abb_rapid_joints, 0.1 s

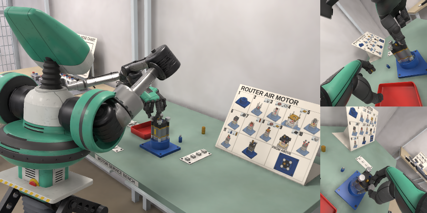R joints 132 16 -123 91 110 -106 158, 478 -127 153, -1 -1 -100, -14 -99 1, 13, tips 15 33 124, 23 61 125, 6 61 125, -10 43 56, -22 41 51. L joints 85 17 -70 56 116 -59 -58, 623 -51 120, 5 -34 -94, -12 93 -34, 68, tips 15 -5 125, 24 -88 125, 6 -88 125, -10 -40 66, -22 -39 60. Torso joints 229. Base. Camera -747 -883 722, 81 48 -34, 51 -86 1
T_ROB_R: MoveAbsJ [131.7,16.2,-122.7,91.5,109.9,-105.8,158.2], vmax, fine, tool0;
T_ROB_R: g_MoveTo 13.2;
T_ROB_R: Set_thumb [14.6,33.2,123.8];
T_ROB_R: Set_index [23.5,61.4,124.7];
T_ROB_R: Set_middle [6.3,61.4,124.7];
T_ROB_R: Set_ring [-9.9,43.3,55.8];
T_ROB_R: Set_little [-21.7,41.3,51.2];
T_ROB_L: MoveAbsJ [85.3,17.3,-69.6,56.2,115.7,-59.5,-57.8], vmax, fine, tool0;
T_ROB_L: g_MoveTo 68.0;
T_ROB_L: Set_thumb [14.6,-5.2,124.6];
T_ROB_L: Set_index [24.2,-88.2,125.4];
T_ROB_L: Set_middle [6.1,-88.2,125.5];
T_ROB_L: Set_ring [-9.9,-40.2,65.9];
T_ROB_L: Set_little [-21.6,-39.0,59.8];
Set_torso [228.7];
Set_base [0.0,0.0,0.0];

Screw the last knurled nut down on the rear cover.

T_ROB_R: MoveAbsJ [131.8,16.4,-122.6,91.6,110.0,-105.9,158.2], vmax, fine, tool0;
T_ROB_R: g_MoveTo 0.6;
T_ROB_R: Set_thumb [14.6,35.2,123.8];
T_ROB_R: Set_index [23.5,60.4,124.7];
T_ROB_R: Set_middle [6.3,60.4,124.7];
T_ROB_R: Set_ring [-10.0,43.6,55.6];
T_ROB_R: Set_little [-20.9,40.5,51.9];
T_ROB_L: MoveAbsJ [85.3,17.3,-69.6,56.4,115.6,-59.4,-57.7], vmax, fine, tool0;
T_ROB_L: g_MoveTo 68.2;
T_ROB_L: Set_thumb [14.7,-4.4,124.6];
T_ROB_L: Set_index [24.2,-88.3,125.4];
T_ROB_L: Set_middle [6.1,-88.4,125.5];
T_ROB_L: Set_ring [-9.9,-40.2,66.0];
T_ROB_L: Set_little [-21.4,-39.0,59.8];
Set_base [0.1,0.0,0.0];
